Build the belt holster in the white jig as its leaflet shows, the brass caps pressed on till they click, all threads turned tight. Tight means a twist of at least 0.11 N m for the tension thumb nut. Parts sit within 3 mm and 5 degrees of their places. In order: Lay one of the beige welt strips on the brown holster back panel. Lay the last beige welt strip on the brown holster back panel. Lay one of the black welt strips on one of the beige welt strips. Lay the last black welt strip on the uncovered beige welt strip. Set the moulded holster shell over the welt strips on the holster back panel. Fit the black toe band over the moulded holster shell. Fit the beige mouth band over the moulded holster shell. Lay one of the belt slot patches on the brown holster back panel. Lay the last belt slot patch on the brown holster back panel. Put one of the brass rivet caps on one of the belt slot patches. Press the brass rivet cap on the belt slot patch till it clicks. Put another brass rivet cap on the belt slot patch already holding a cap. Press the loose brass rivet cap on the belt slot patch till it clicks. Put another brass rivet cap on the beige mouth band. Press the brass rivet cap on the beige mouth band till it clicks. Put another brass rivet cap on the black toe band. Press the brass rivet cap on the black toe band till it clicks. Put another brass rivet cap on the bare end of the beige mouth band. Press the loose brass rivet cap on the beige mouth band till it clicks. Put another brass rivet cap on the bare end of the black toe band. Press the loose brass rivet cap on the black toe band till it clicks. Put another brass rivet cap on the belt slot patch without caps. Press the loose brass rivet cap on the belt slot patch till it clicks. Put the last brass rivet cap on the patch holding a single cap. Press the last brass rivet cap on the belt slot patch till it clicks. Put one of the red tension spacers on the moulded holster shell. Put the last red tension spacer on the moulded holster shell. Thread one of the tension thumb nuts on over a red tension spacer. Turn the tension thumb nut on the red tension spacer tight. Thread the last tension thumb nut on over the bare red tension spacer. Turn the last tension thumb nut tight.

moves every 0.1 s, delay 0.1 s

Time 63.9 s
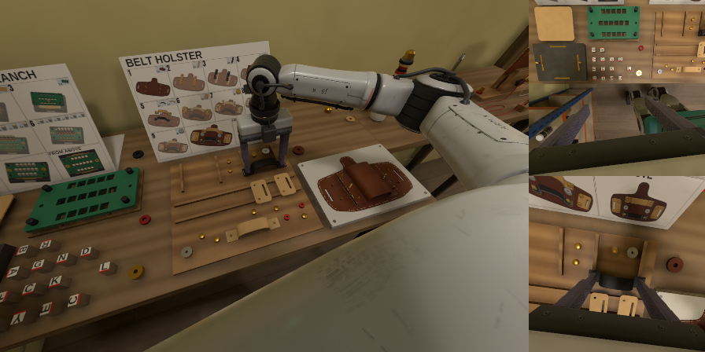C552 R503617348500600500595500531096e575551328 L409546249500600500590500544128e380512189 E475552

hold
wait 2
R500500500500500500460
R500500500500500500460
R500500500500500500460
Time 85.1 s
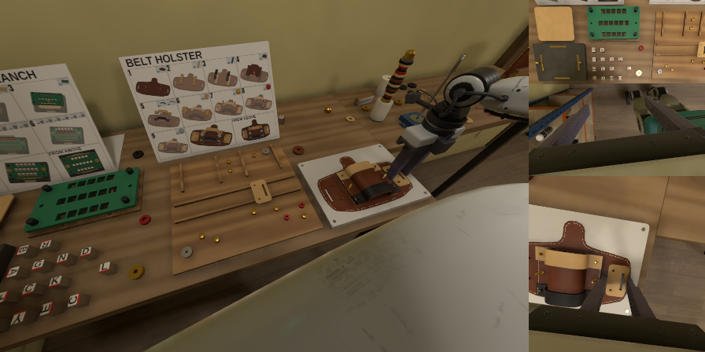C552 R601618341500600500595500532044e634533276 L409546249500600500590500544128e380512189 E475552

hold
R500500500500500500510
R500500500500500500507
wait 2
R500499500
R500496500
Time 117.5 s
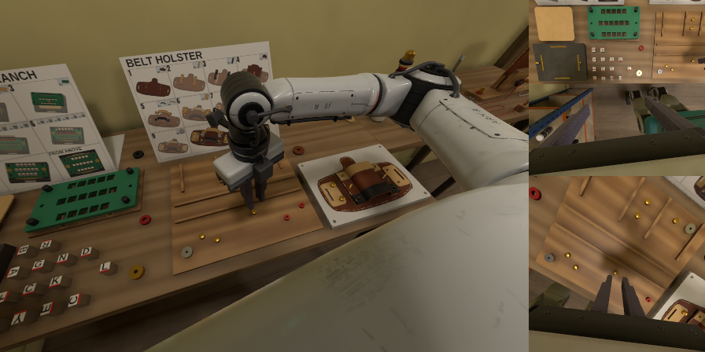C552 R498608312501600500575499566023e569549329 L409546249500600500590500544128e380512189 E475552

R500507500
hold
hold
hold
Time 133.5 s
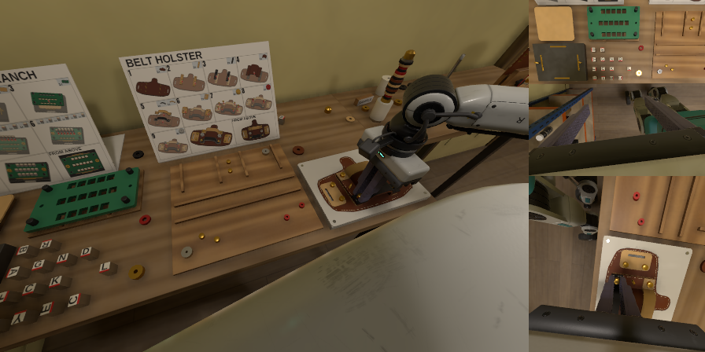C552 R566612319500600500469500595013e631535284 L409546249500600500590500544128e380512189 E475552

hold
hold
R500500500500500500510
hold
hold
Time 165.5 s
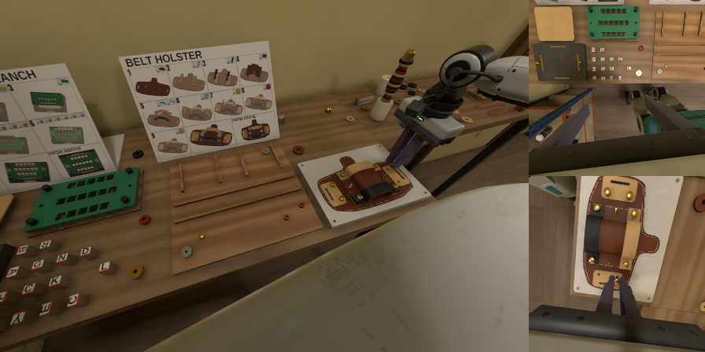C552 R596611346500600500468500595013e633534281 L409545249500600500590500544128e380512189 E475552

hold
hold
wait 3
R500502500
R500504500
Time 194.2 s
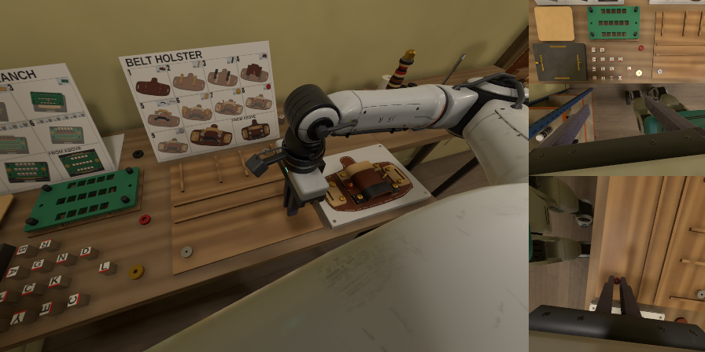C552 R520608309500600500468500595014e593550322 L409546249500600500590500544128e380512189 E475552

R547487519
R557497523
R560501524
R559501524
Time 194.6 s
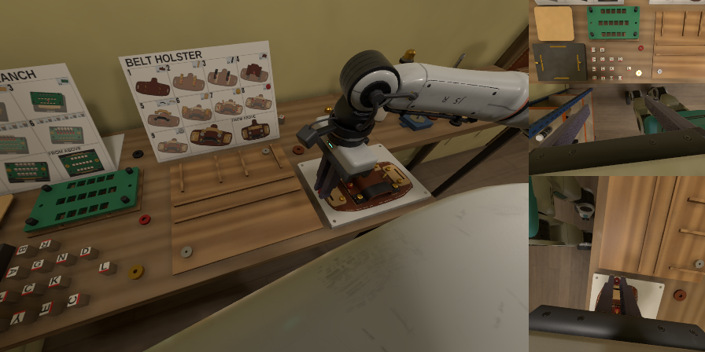C552 R541603317499600500468500595014e612543310 L409545249500600500590500544128e379512189 E475552

R558500524
R559500524
R559500524
R557501523
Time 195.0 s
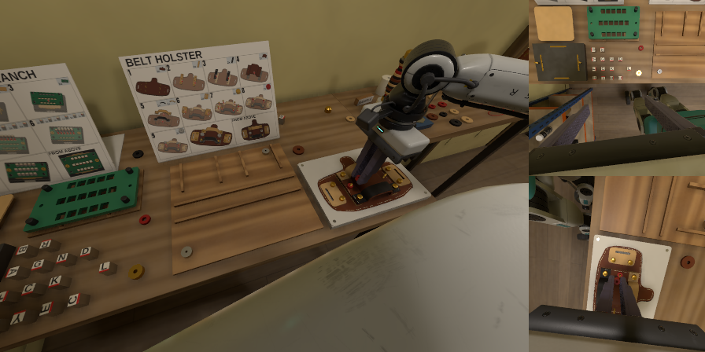C552 R567603328500600500468500595014e629537289 L409545249500600500590500544128e380512189 E475552

R554502522
R542506518
R525512510e503501493
R511513505
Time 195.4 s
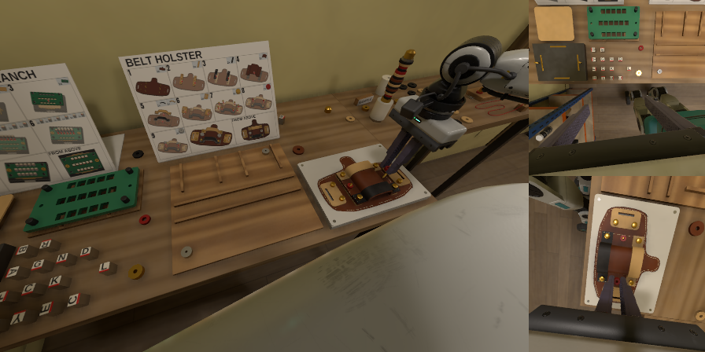C552 R586604336499600499468500595014e634532278 L409545249500600500590500544128e379512189 E475552

R503508502
R500504500
hold
hold
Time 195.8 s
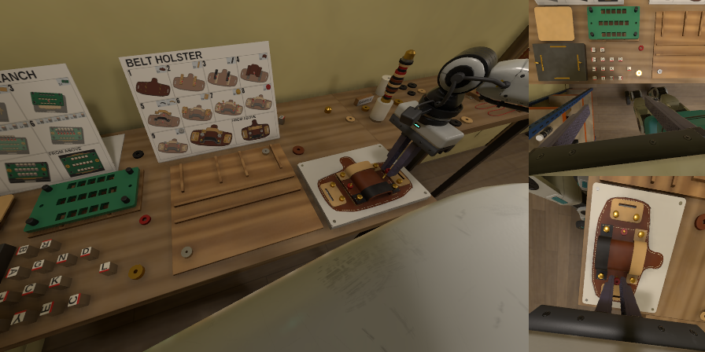C552 R589609337500600500468500595014e634533278 L409546249500600500590500544128e380512189 E475552

hold
hold
R500500500
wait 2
R500501500
R500503500
R500507500
R500510500
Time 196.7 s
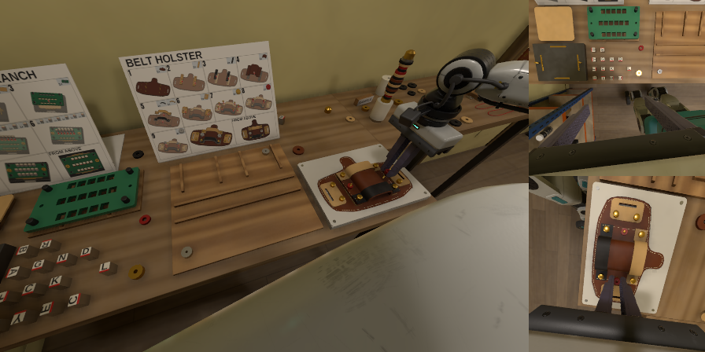C552 R589610337500600500468500595014e634533278 L409546249500600500590500544128e380512189 E475552

R500510500
R500510500
R500507500
R500503500
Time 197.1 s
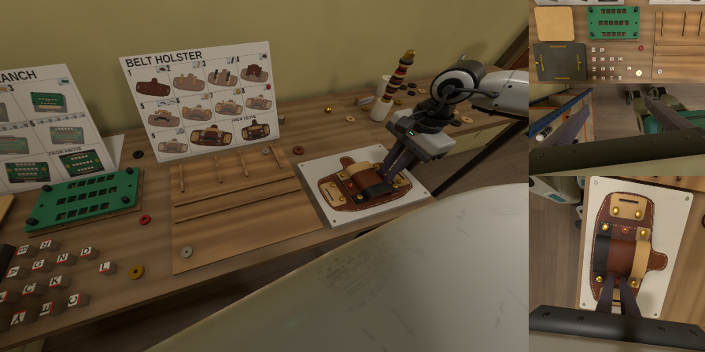C552 R589614337500600500468500595014e634533278 L409546249500600500590500544128e380512189 E475552

hold
hold
R500500500500500500511
hold
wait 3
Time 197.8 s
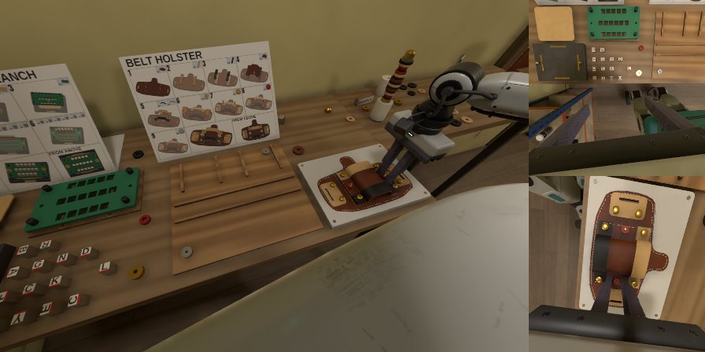C552 R589614337500600500468500595025e634533278 L409546249500600500590500544128e380512189 E475552

hold
R500498500
R500494500
R498486500
R497478501
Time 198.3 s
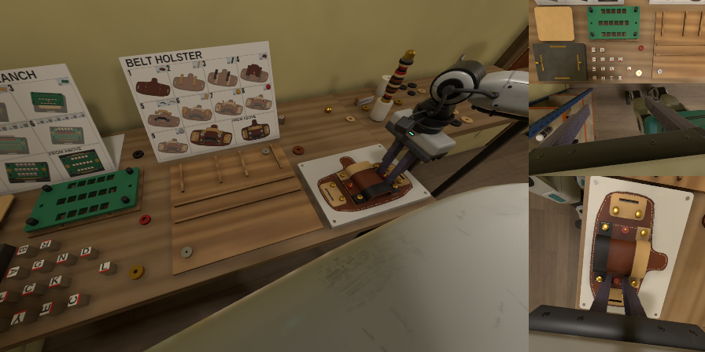C552 R589613337500600500468500595025e634533278 L409546249500600500590500544128e380512189 E475552

R487477505500499500500
R470483511500498500500
R456490516499498500500
R448496519500497500500
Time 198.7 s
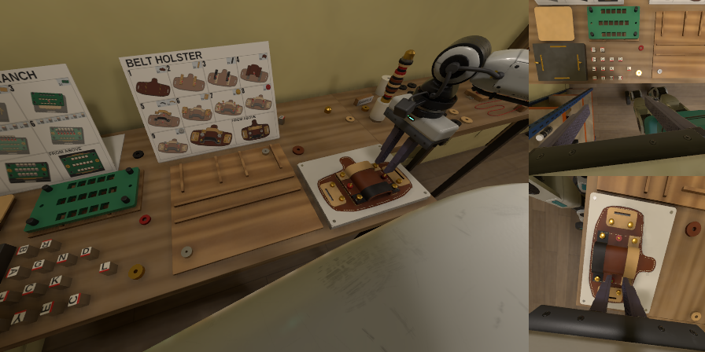C552 R585605339500600500467500594025e632535283 L409546249500600500590500544128e379512189 E475552

R443499521500496500500
R442500521500496500500
R442501521500496500500e461509544
R442501520501495500500e457507540
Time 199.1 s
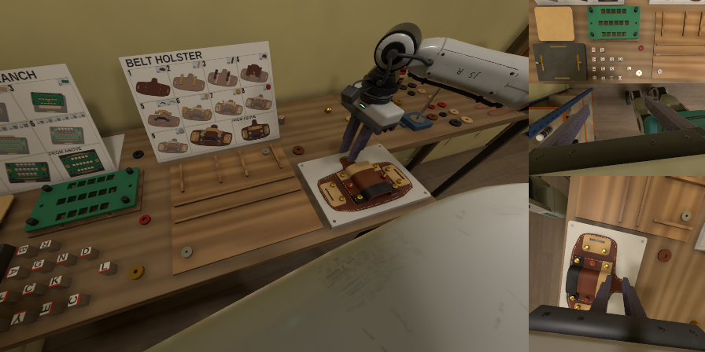C552 R558603348500600499462501593025e618542304 L409546249500600500590500544128e379512189 E475552

R442499521501495501500
R442500520500495501500
R442500521501496500500
R442501521501496500500
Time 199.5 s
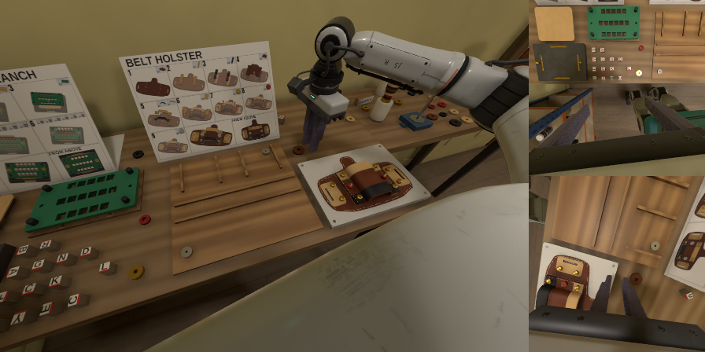C552 R532603357500600499455501590025e597545321 L409546249500600500590500544128e380512189 E475552

R446504519501496501500
R452509518501497501500
R465515513
R482519507
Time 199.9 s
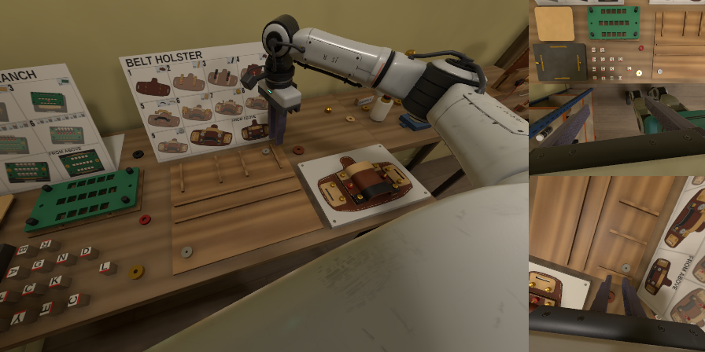C552 R509605365500600499451501587025e574546329 L409546249500600500590500544128e380512189 E475552

R496517502
R500509501
R501504501
hold
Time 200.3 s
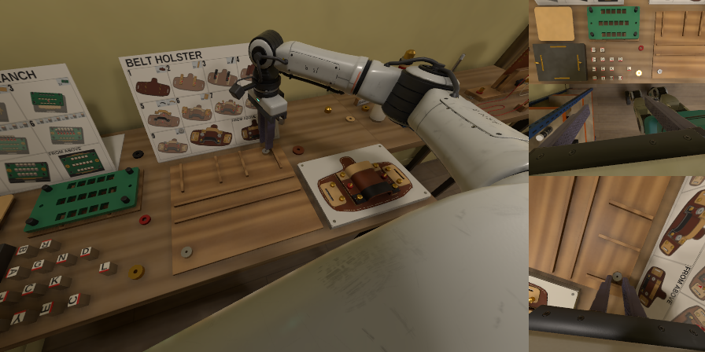C552 R504611367500600500451500587025e569548329 L409546249500600500590500544128e379512189 E475552

hold
hold
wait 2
R500502500500500500510
R500505500
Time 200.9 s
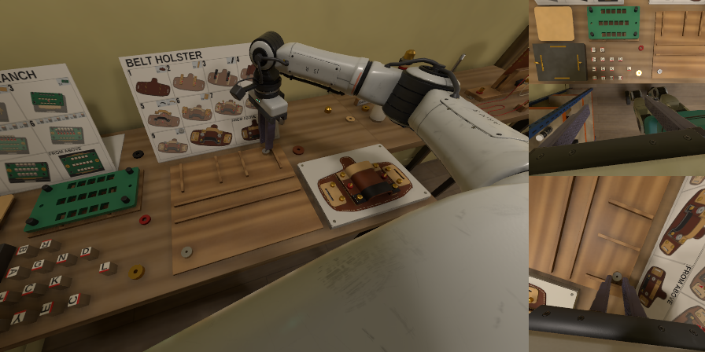C552 R504612367500600500451500587025e569549329 L409546249500600500590500544128e380512189 E475552

R500509500
R499513499
R499514499
R500512500
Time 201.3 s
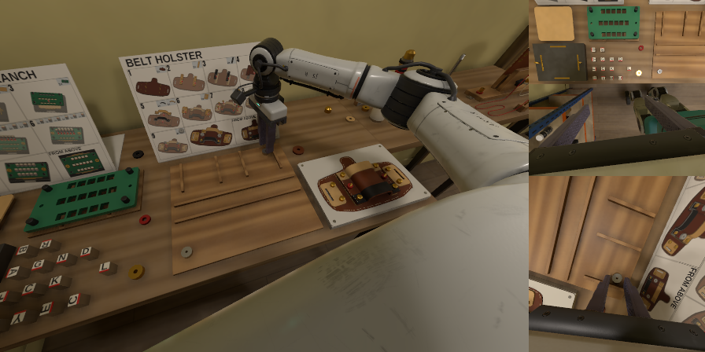C552 R504615367500600500451500587035e569550329 L409546249500600500590500544128e380512189 E475552

R501508500
hold
R500501501
hold
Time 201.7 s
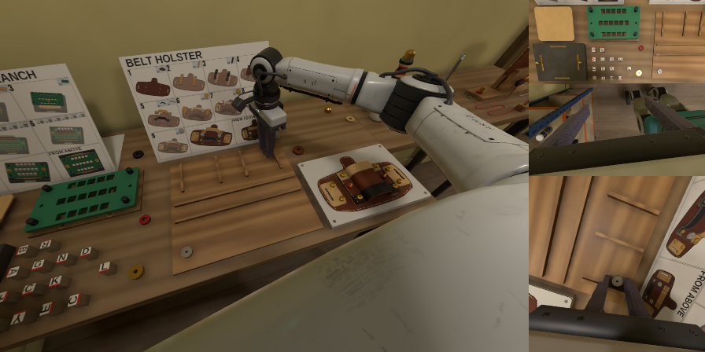C552 R504619367500600500451500587035e569552329 L409546249500600500590500544128e380512189 E475552

hold
hold
R500500500500500500465
hold
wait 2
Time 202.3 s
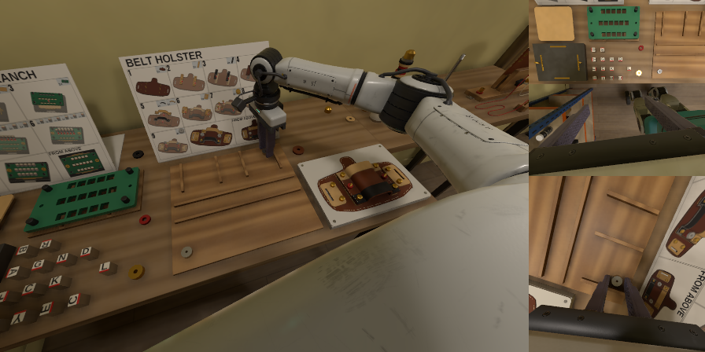C552 R504619367500600500451500587025e569552329 L409546249500600500590500544128e380512189 E475552

hold
hold
R500497500
R500493500
R500486500
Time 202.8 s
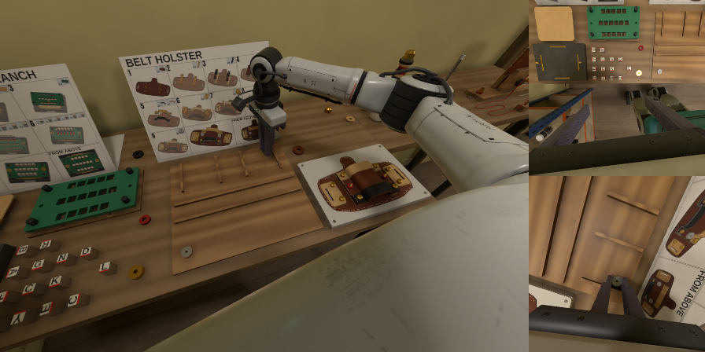C552 R504618367500600500451500587022e569552329 L409546249500600500590500544128e380512189 E475552

R500479500
R504471497500499500500
R510465492
R522471485500498500500
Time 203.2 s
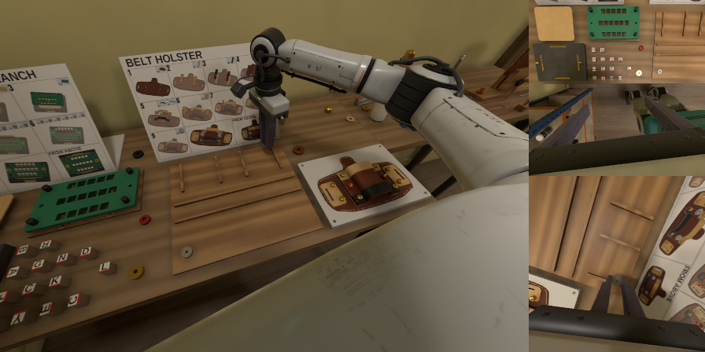C552 R505608366500600500450500587022e570548329 L409546249500600500590500544128e380512189 E475552

R538485475499496500500
R548496468499495500500
R550500466499495500500
R550501466499495499500
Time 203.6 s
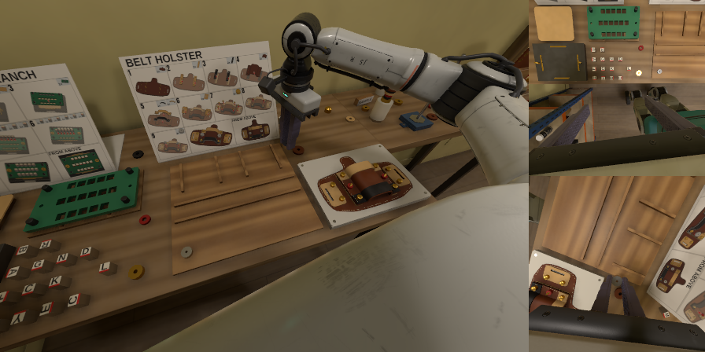C552 R519602357499600501446499584022e588545325 L409546249500600500590500544128e379512189 E475552

R550501466498494499500
R550501466498494500500
R550501466499495500500
R548501467499496499500
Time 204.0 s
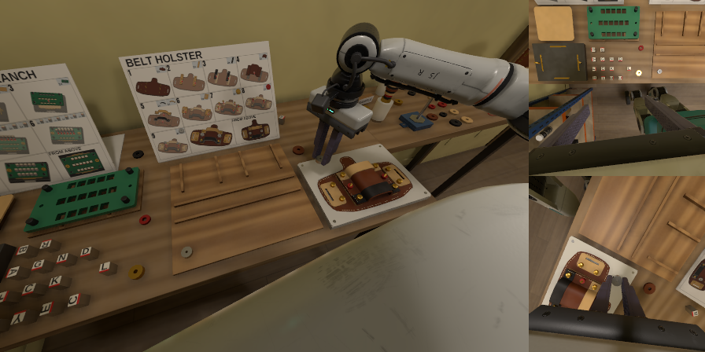C552 R541602342499600500439499579022e610544312 L409546249500600500590500544128e380512189 E475552

R544503469499496499500
R534507477
R520511487499499500500
R509511494
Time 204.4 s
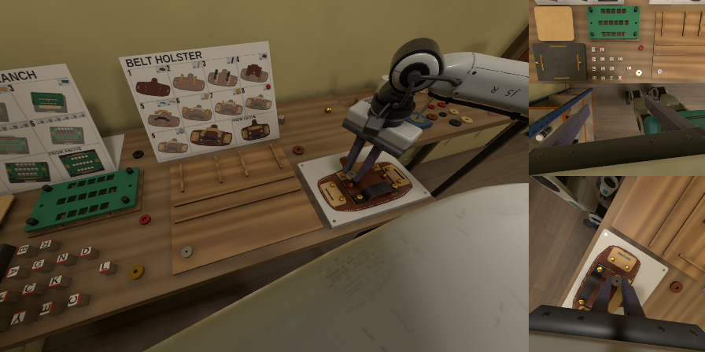C552 R561604329500600501435499576022e626538294 L409546249500600500590500544128e379512189 E475552

R502507499
R500503500
hold
hold
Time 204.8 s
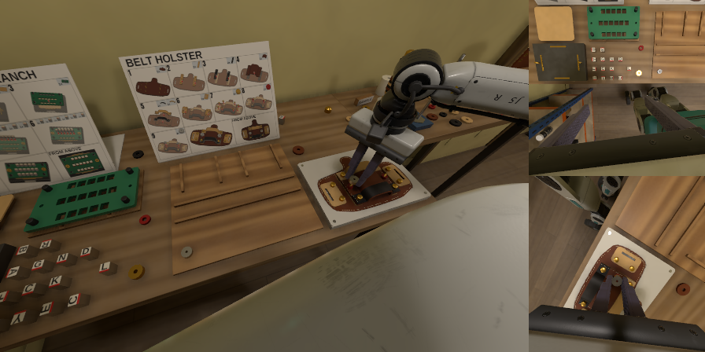C552 R562607329500600500435500576022e628538291 L409546249500600500590500544128e380512189 E475552

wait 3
R500502500
R500504501
R500507501
R500509500
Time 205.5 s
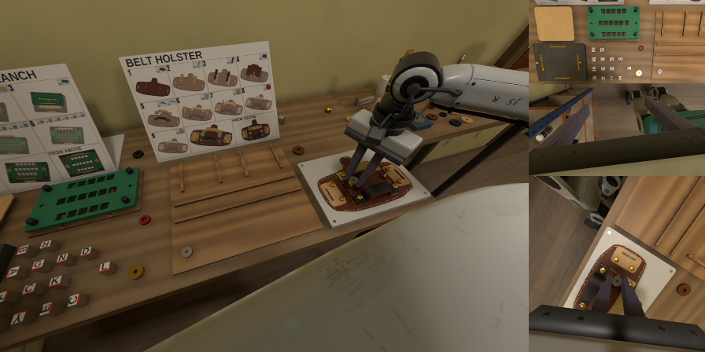C552 R562608329500600500435500576022e628538291 L409546249500600500590500544128e380512189 E475552

R501507499
R500503500
R500501500
hold
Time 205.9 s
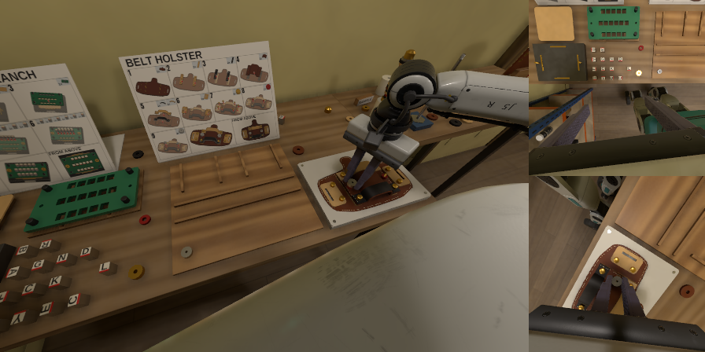C552 R563610329500600500435500576022e628538291 L409546249500600500590500544128e379512189 E475552

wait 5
R500500499500522500500
R500500499500544500500
R500500499500552500500
R500500499500552500500
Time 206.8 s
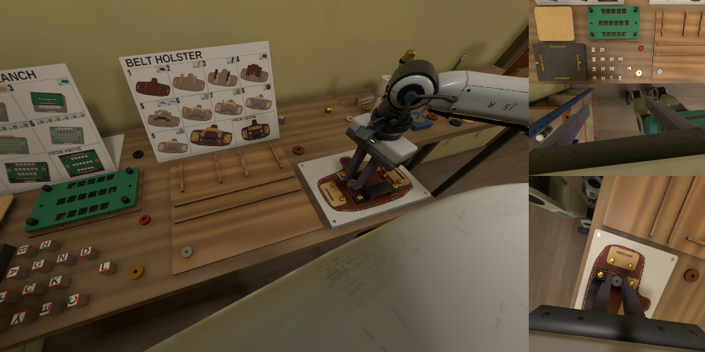C552 R563610329500600500462500593022e628538291 L409546249500600500590500544128e379512189 E475552

R500500500500552500500
R500500500500553500500
R500500500500553500500
R500500500500552500500
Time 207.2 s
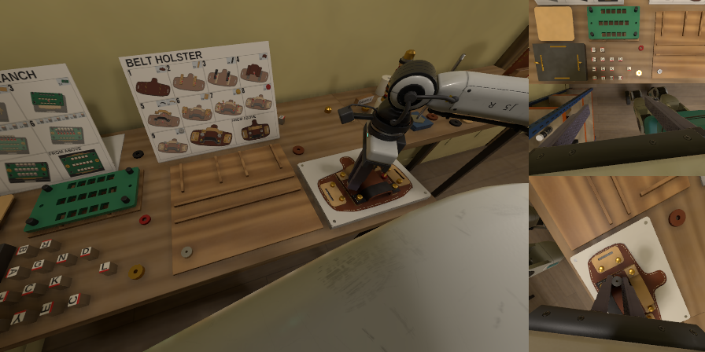C552 R563611328500600500540500592022e628538291 L409546249500600500590500544128e380512189 E475552

R500500500500552500500
R500500500500553500500
R500500501500553500500
R500500501500553500500
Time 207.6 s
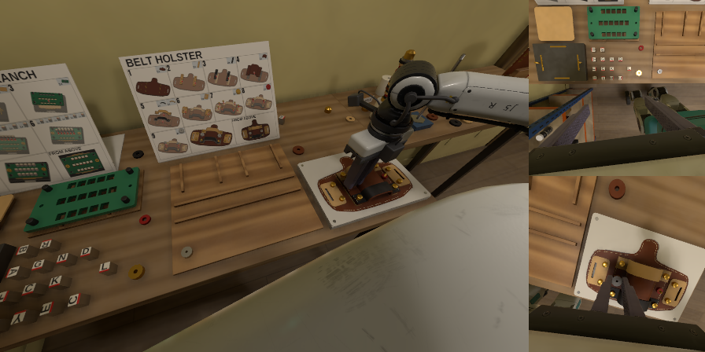C552 R562611328500600500593500536022e628538291 L409546249500600500590500544128e380512189 E475552

R500500501500553500500
R501500501500553500500
R501500501500553500500
R501500501500553500500
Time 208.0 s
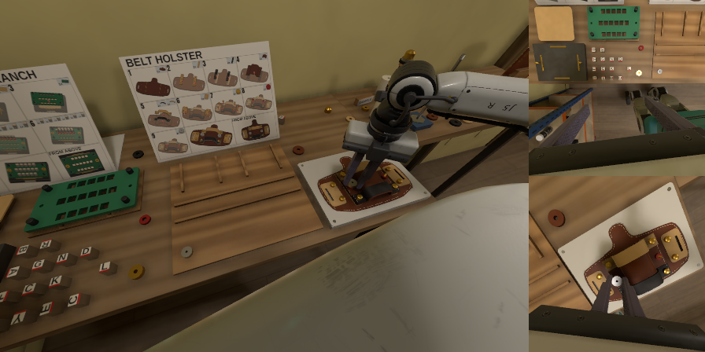C552 R562611328500600500591500458022e628538291 L409546249500600500590500544128e380512189 E475552

R501500501500552500500
R501500500500552500500
R501500500500553499500
R502500500499550499500
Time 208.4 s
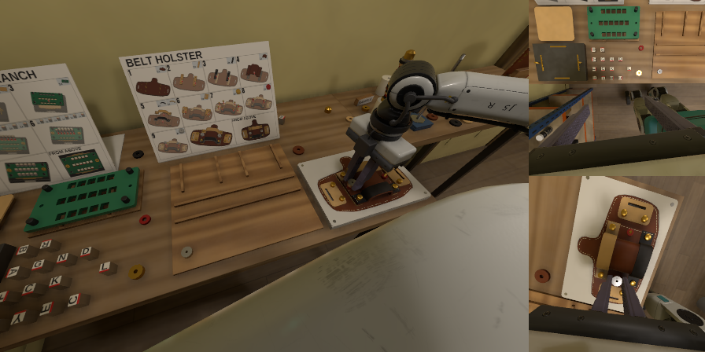C552 R562611328499600500543500410022e628538291 L409546249500600500590500544128e380512189 E475552

R502500500500531500500
hold
hold
hold
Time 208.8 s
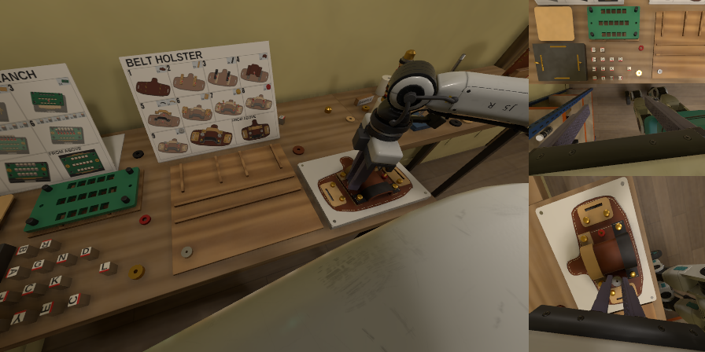C552 R562611329499600500487500401022e628538291 L409546249500600500590500544128e380512189 E475552

R502500500500500499510
R502500500500500499506
hold
hold
hold
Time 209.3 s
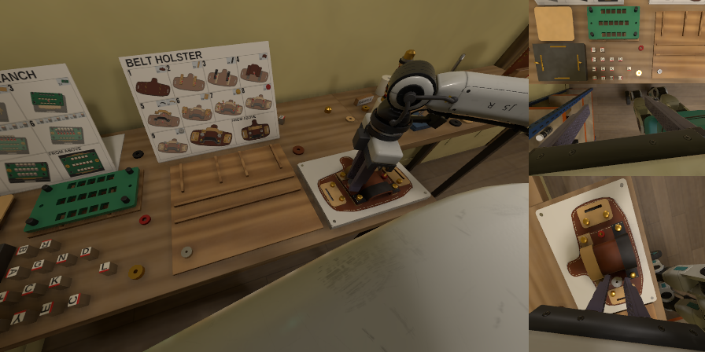C552 R563611329500600500486500401032e628538291 L409546249500600500590500544128e379512189 E475552

hold
R499499500500487500500
R499498500500465500500
R500498499499450500500
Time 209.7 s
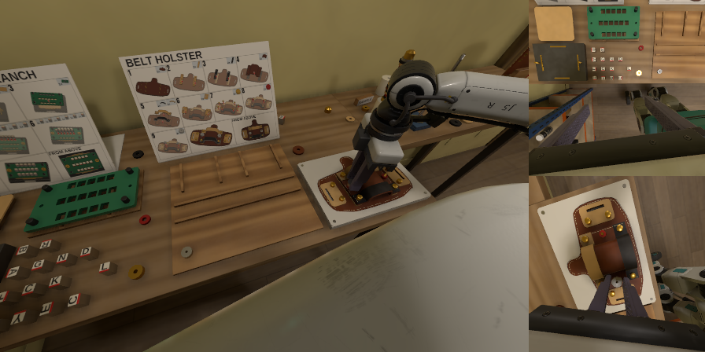C552 R563610329500600500494500400028e628538291 L409546249500600500590500544128e379512189 E475552

R500498500499445500500
R500498500500444500500
R500499500500444500500
R500500500500444500500
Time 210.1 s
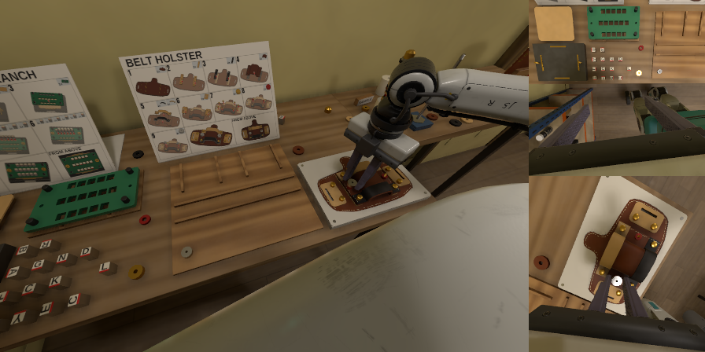C552 R562610328500600500567500426028e628538292 L409546249500600500590500544128e380512189 E475552

R500500500500444501500
R500500500500444501500
R500500500500445500500
R500500500500445500500
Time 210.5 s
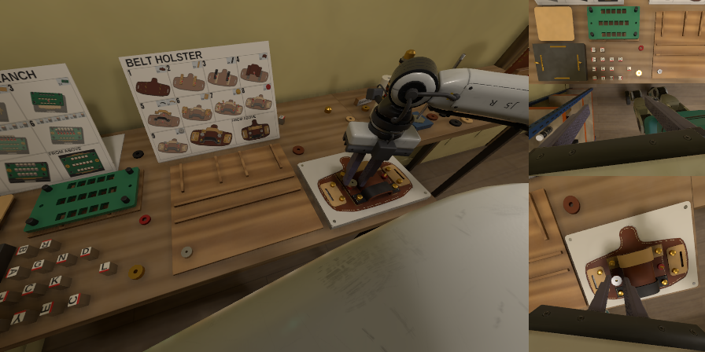C552 R563609328500600500600500501028e628538291 L409546249500600500590500544128e380512189 E475552

R500499500500444500500
R500499500500444500500
R500500500500444500500
R500501500500444500500
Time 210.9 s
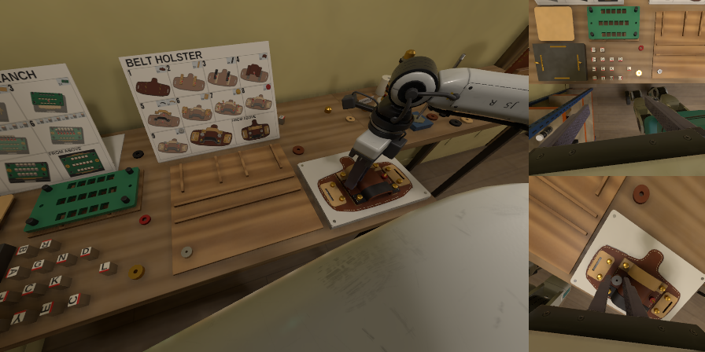C552 R562609328500600500565500576028e628538292 L409546249500600500590500544128e379512189 E475552

R500500500500444500500
R500499500500445500500
R500500500500445500500
R500500500499444500500
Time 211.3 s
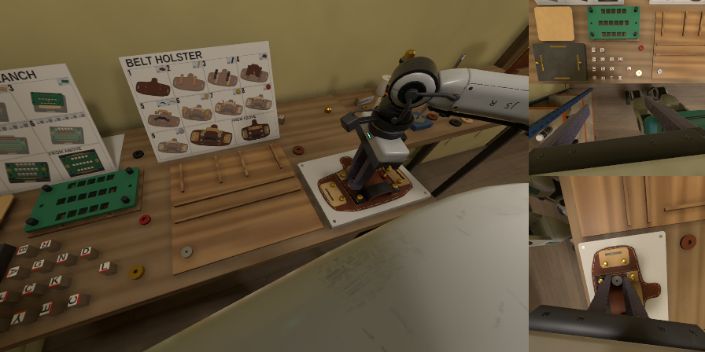C552 R562609328500600500497500600028e628538291 L409546249500600500590500544128e380512189 E475552

R500500500499444500500
R500500500500444500500
R500500500500444500500
R500500500500444500500
